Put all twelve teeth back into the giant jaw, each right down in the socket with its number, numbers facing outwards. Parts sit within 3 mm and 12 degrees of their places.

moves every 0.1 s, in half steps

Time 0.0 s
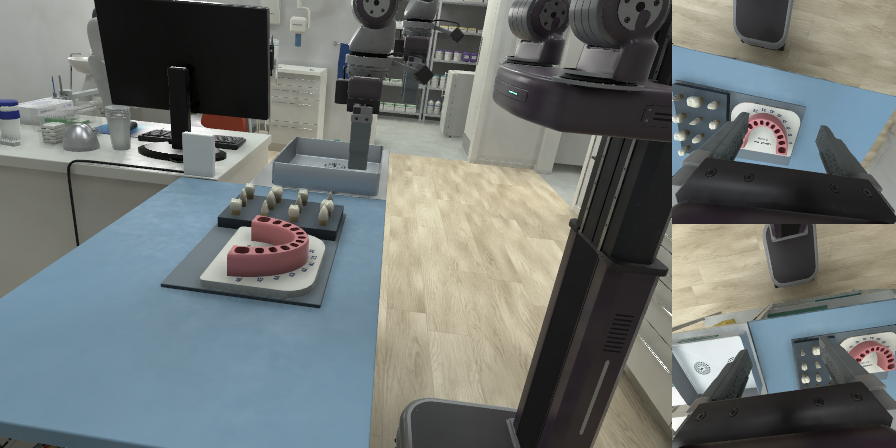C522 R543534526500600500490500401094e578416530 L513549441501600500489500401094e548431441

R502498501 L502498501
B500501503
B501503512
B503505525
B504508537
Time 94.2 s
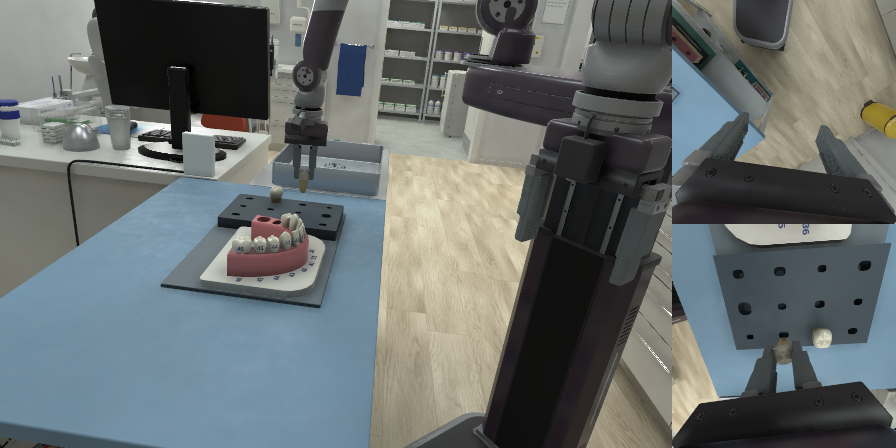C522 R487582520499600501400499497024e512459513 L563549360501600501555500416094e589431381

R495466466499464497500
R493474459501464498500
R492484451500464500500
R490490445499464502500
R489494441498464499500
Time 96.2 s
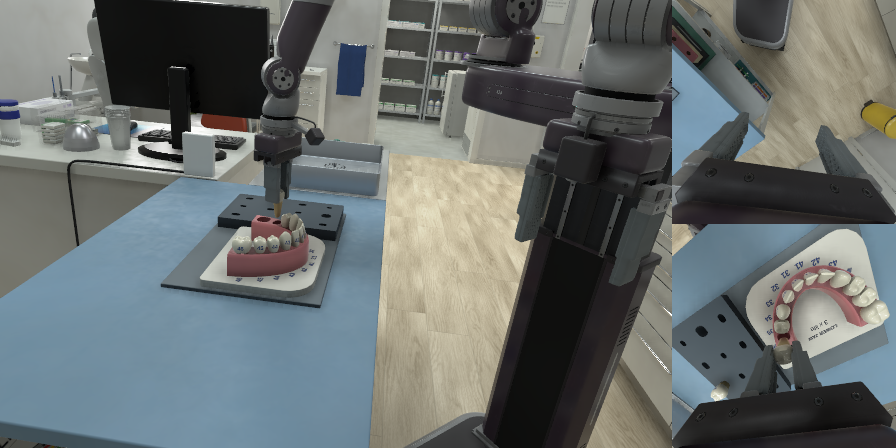C522 R476580473500600500455500411024e510461480 L562549360501600501555500416094e590431381

hold
R504510501
R504524501
R504532501
R502534501
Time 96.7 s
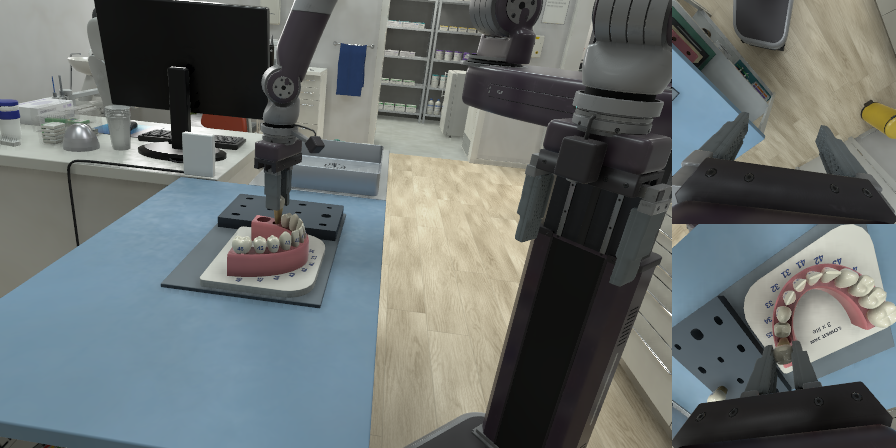C522 R476585473500600501455500411024e509465479 L562549360501600501555500416094e590431381

R502532501
R502526501
R502518501
R502512501
hold
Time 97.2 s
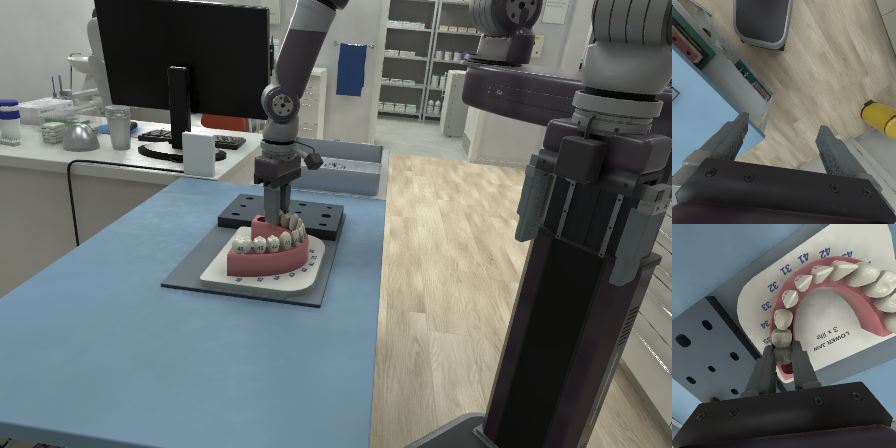C522 R476592473500600500455500411024e507472479 L562549360501600501555500416094e590431381

R504500501
hold
hold
R504500501500500500510
hold
hold
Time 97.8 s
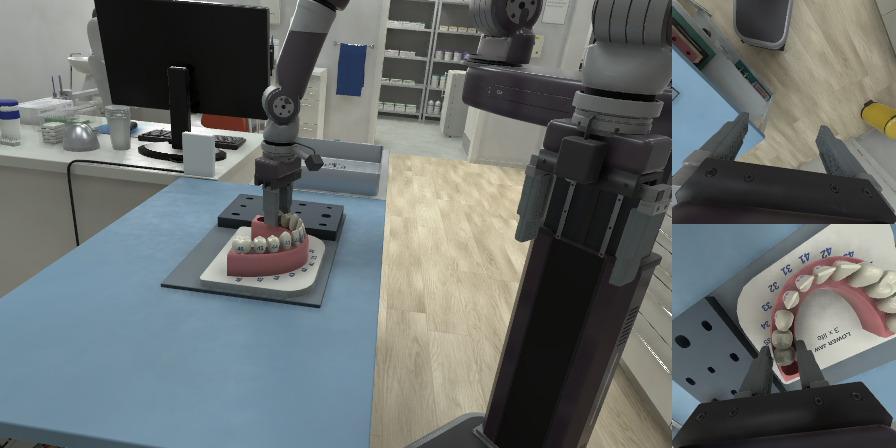C522 R476592473500600500455500411034e507472479 L562549360501600501555500416094e589431381

hold
hold
hold
R502472501500502500500
R501448503500506500500
R501446509500518500500
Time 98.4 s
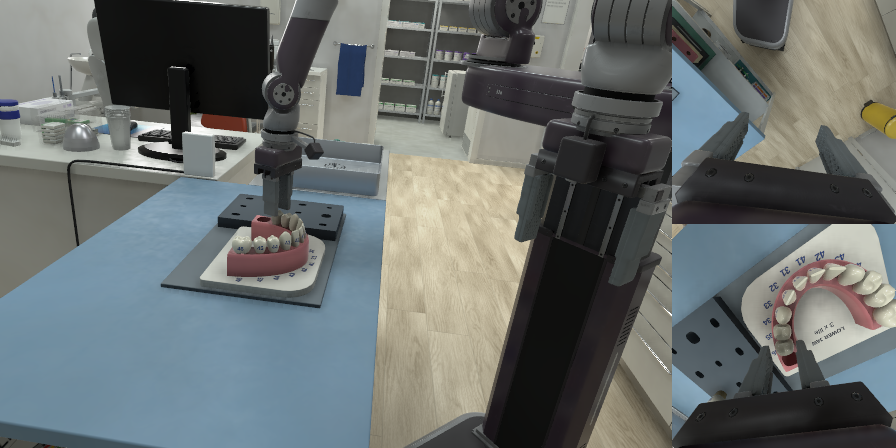C522 R476585474499600500451500413034e508467480 L562549360501600501555500416094e589431381

R502458520500528500503
R498474535500534500500
R496488547500536500504
R495496556501536498500
R494498559500536500500
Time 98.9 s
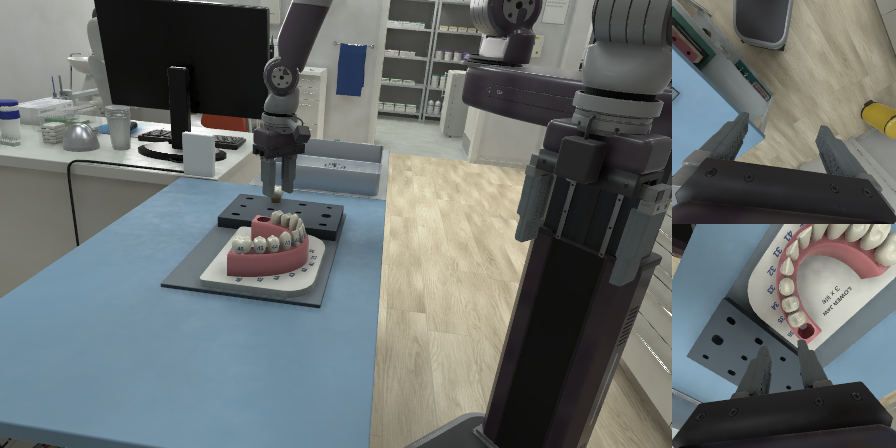C522 R475581485500600500426500433038e509462487 L562549360501600501555500416094e589431381

R496498560500536500500
R498498561500534500504
R496496560500534500500
R496498558502536501500
R496498558502536501500
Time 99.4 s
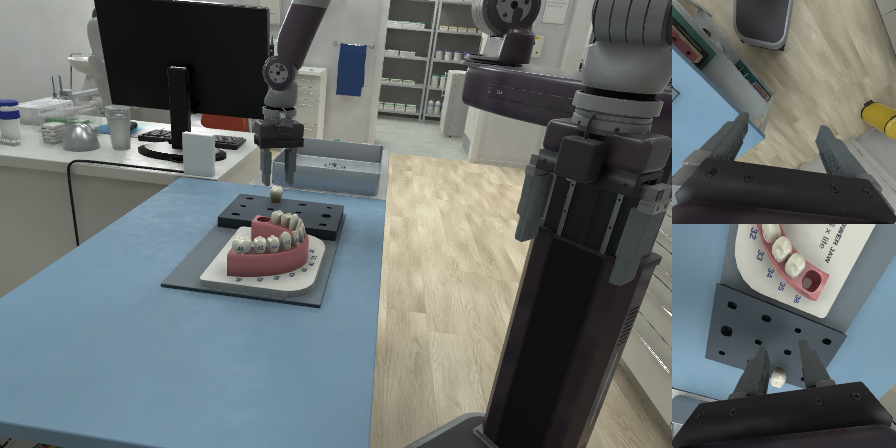C522 R474581502500600500408500461042e508462498 L562549360501600501555500416094e590431381

R496498558500534500504
R494498557500534500500
R494500557502536501500
R497502556502536501500
R496504554502534501500
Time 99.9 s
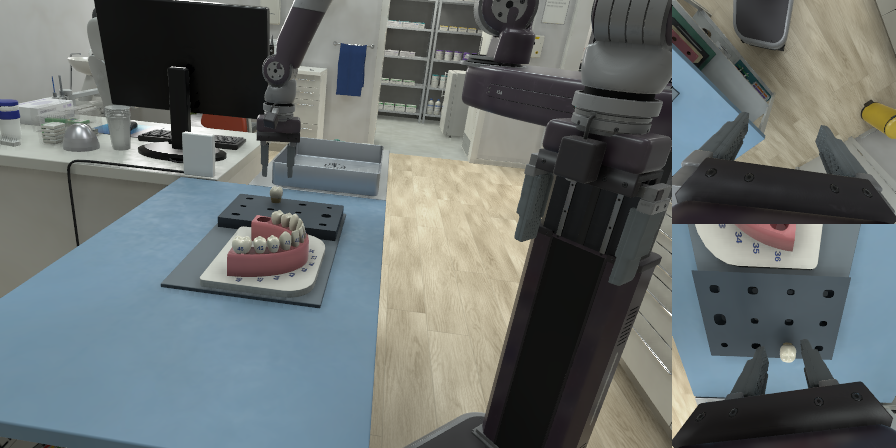C522 R472582517500600500400500494046e508464509 L562549360501600501555500416094e589431381

R497510545500532500500
R497514537500528500503
R500516523502522501500
R502516511502514501500
R502510505
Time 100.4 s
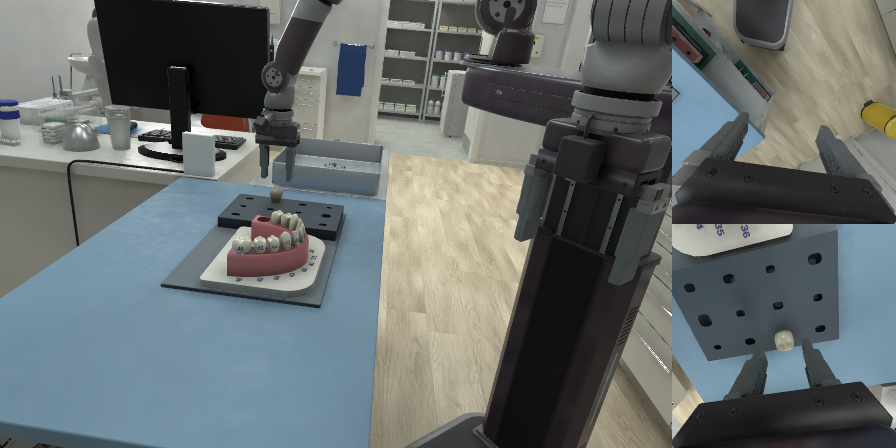C522 R472586525500600500401500515049e508469514 L562549360501600501555500416094e589431381

R502506501
hold
hold
hold
R503514499
R501532498
